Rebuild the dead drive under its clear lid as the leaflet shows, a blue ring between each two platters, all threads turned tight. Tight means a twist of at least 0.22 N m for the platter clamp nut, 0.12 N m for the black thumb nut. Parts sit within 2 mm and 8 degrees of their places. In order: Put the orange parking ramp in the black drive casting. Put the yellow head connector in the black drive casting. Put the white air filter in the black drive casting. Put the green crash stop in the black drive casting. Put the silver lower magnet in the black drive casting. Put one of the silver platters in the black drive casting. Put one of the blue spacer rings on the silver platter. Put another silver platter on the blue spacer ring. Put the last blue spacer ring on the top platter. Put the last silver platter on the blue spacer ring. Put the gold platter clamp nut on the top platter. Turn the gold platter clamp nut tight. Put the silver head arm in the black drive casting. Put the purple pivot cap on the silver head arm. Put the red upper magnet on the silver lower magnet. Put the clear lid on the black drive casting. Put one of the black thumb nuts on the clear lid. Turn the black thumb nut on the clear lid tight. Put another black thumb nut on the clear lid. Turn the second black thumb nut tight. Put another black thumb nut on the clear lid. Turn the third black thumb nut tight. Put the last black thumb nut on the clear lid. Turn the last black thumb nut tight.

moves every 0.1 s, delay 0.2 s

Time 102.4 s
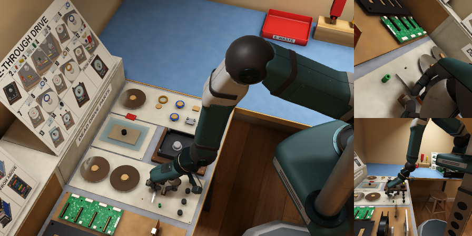C552 R485787403500600500401500513004t518534607i518561608m506543574e532648401

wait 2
R500500500t500503500i501495500
hold
Rt500503500i500495500
Rt500502500i500495500
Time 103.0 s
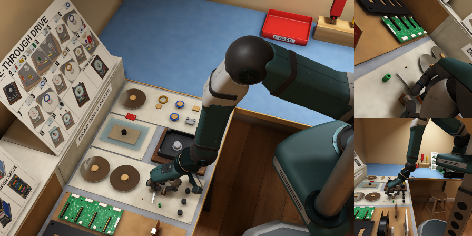C552 R485787403500600500401500513001t518535607i519558608m506544574e532648401

Rt500502500i500495500
Rt500502499i501496499
Rt500499499i500499499
Rt501502497i501497497m500500498
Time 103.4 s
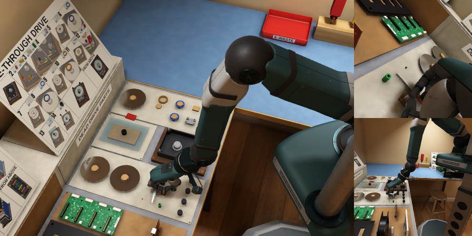C552 R485787403500600500401500513000t518537607i519553609m506543574e532648401

Rt501503497m500500497
Rt501504498i501496498m500500497
R501497500t500504498m500500497
R501491501m500500497
